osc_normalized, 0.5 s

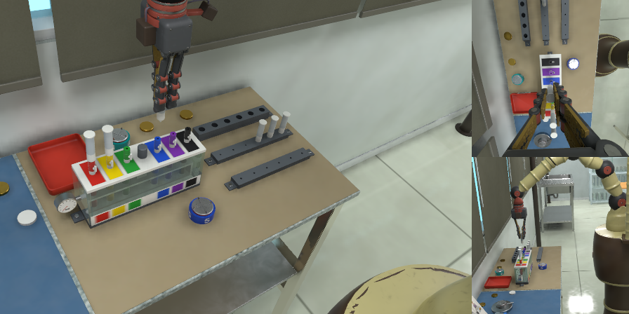R 639 199 258, 0 -1 -100, -99 -16 0, 13. Camera 0 447 782, 59 -41 -69, -43 -89 16

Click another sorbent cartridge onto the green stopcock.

[-0.089, 0.408, -0.112, 0.000, 0.000, 0.000, 0.88]
